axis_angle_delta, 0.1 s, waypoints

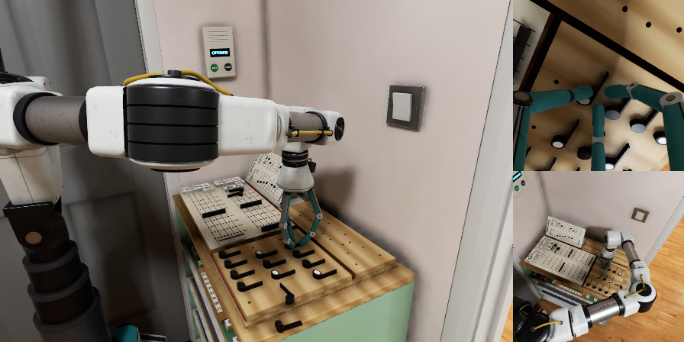R 588 -263 826, 0 0 -100, 4 -100 0, 16, tips 0 -15 200, 13 8 200, -13 7 200. Base. Camera 280 -841 1249, 33 88 -34, 93 -37 -5

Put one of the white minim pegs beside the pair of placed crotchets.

position: 0.0 0.0 -1.0; rotation: -0.01 -0.18 -0.98 0.5; gripper: 1.6; thumb: 0.0 0.0 0.0; index: 0.0 0.0 0.0; middle: 0.0 0.0 0.0
base: 0.0 0.0 0.0
